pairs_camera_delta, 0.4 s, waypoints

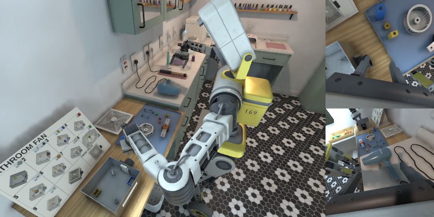R 119 -362 1255, -43 89 -16, -85 -34 41, 110. L -147 217 786, -11 57 81, 92 -26 30, 55. Base. Camera 773, 0 -76 -64

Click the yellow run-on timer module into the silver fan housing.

R: position x=+0 y=+0 z=+0 | L: position x=-9 y=-44 z=+65 rotation rx=+8.2 ry=-24.1 rz=-11.6 grip=-3 | base forward=+0 left=+0 turn_left=+0.0
